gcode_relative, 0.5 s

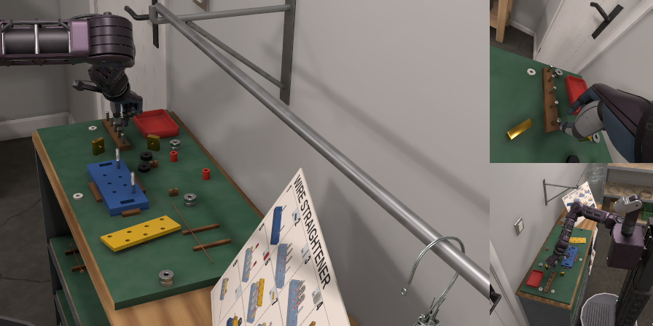R 479 13 85, 0 0 -100, 70 71 0, 8, tips 13 25 105, 13 54 105, 5 37 63, -8 34 55, -18 33 50. Base. Camera -47 -1505 841, 44 76 -47, 87 -48 3

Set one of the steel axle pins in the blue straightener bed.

G91 G1 X-1.5 Y1.8 Z-24.0 A0.0 B0.0 C0.0 S8.2
